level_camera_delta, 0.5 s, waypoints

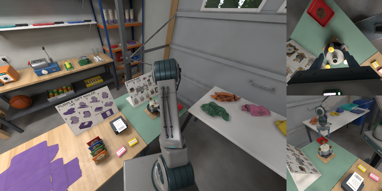R 170 598 631, 0 100 1, -8 1 -100, 69. Base. Camera 822, 0 68 73, 100 0 0

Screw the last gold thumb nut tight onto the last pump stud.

R508474464499386499541
